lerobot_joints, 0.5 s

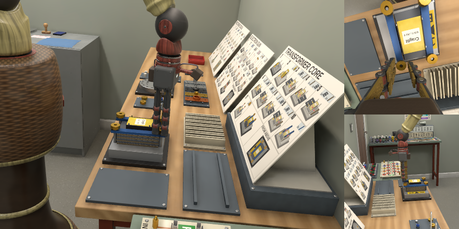R joints 46 23 36 86 0 36 170, 433 -414 101, -1 0 -100, 58 81 0, 32. Torso joints 303. Base. Camera 113 -1156 498, 39 83 -41, 92 -39 9
{"j1.pos": 45.8, "j2.pos": 23.0, "j3.pos": 35.6, "j4.pos": 85.6, "j5.pos": -0.2, "j6.pos": 35.9, "j7.pos": 170.0, "grip.pos": 25, "t1.pos": 302.6, "forward.pos": 0.0, "left.pos": 0.0, "turn_left.pos": 0.0}

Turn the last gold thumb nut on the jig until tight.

{"j1.pos": 45.7, "j2.pos": 22.2, "j3.pos": 35.2, "j4.pos": 86.1, "j5.pos": -0.6, "j6.pos": 36.7, "j7.pos": 142.4, "grip.pos": 25, "t1.pos": 302.6, "forward.pos": 0.0, "left.pos": 0.0, "turn_left.pos": 0.0}
